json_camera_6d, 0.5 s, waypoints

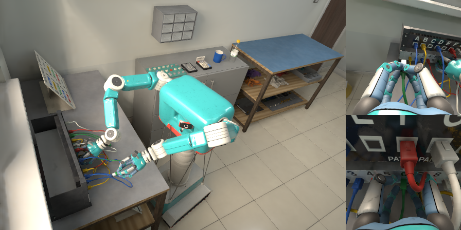R -479 230 1282, -81 59 -2, -11 -12 99, 23, tips 0 -17 122, 18 0 122, 0 20 123, -21 0 123. L -243 258 1131, -87 47 -12, -43 -86 -27, 5, tips 0 3 121, 7 0 121, 0 -15 122, -15 0 122. Base. Camera 1164, 14 -74 -66
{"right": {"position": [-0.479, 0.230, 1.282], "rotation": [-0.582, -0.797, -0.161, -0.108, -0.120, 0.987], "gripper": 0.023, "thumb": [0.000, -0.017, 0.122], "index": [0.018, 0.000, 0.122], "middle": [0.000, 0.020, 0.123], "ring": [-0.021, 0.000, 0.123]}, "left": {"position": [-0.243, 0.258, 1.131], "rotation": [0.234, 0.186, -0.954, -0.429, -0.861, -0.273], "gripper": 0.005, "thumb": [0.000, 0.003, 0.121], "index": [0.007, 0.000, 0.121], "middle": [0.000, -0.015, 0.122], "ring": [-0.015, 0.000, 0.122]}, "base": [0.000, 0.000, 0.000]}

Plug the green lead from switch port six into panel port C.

{"right": {"position": [-0.455, 0.214, 1.286], "rotation": [-0.584, -0.796, -0.160, -0.108, -0.119, 0.987], "gripper": 0.034, "thumb": [0.000, -0.022, 0.122], "index": [0.028, 0.000, 0.123], "middle": [0.000, 0.025, 0.124], "ring": [-0.023, 0.000, 0.124]}, "left": {"position": [-0.243, 0.259, 1.131], "rotation": [0.233, 0.187, -0.954, -0.429, -0.861, -0.273], "gripper": 0.000, "thumb": [0.000, -0.011, 0.110], "index": [-0.017, 0.000, 0.103], "middle": [0.000, 0.011, 0.104], "ring": [0.010, 0.000, 0.107]}, "base": [0.000, 0.000, 0.000]}
